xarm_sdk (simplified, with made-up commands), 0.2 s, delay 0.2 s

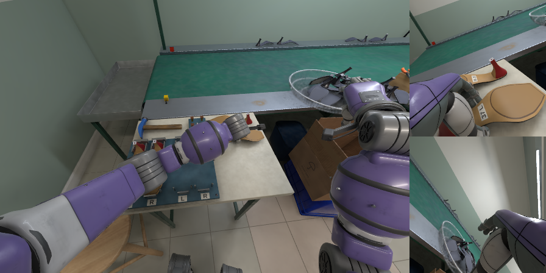R 584 -342 253, 55 -44 -71, 81 7 58, 96, tips 15 -12 123, 21 106 124, 4 106 125, -13 107 122. L 619 -61 21, 10 -24 -97, -95 -31 -3, 45, tips 15 -17 124, 24 -77 125, 6 -77 125, -10 -40 65. Base. Head 10 50. Camera 188 13 509, 63 11 -77, 17 -98 0
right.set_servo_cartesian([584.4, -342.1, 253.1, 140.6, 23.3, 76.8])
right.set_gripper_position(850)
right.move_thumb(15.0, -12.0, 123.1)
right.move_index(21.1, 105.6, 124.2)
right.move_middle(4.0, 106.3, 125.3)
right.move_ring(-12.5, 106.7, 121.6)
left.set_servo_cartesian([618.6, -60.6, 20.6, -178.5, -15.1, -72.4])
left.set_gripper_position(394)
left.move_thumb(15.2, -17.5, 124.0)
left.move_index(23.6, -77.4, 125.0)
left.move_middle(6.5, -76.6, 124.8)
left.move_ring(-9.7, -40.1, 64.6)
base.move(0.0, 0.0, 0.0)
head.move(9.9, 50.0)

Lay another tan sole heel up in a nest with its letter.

right.set_servo_cartesian([584.4, -342.0, 253.2, 140.6, 23.3, 76.8])
left.set_servo_cartesian([618.7, -60.5, 22.6, -178.5, -15.1, -72.4])
left.set_gripper_position(253)
left.move_thumb(15.2, -27.5, 123.0)
left.move_index(23.7, -69.4, 124.1)
left.move_middle(6.5, -70.6, 123.8)
left.move_ring(-9.7, -40.2, 60.3)
